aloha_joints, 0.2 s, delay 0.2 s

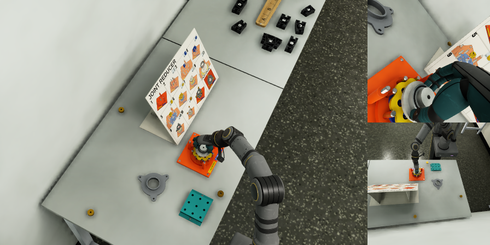R joints 60 32 11 93 38 36 -81, 436 -342 70, -1 -5 -100, 100 0 -1, 42, tips 13 11 105, 18 66 105, 4 66 105. Torso joints 534. Base. Camera 212 411 1598, 20 -47 -86, -89 -46 4
[1.050, 0.562, 0.184, 1.630, 0.667, 0.621, -1.421, 0.52, 0.013, 0.011, 0.105, 0.018, 0.066, 0.105, 0.004, 0.066, 0.105, 0.534, 0.000, 0.000, 0.000]

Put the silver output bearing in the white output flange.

[1.052, 0.562, 0.185, 1.631, 0.668, 0.620, -1.423, 0.61, 0.013, 0.007, 0.105, 0.018, 0.070, 0.105, 0.004, 0.069, 0.105, 0.534, 0.000, 0.000, 0.000]
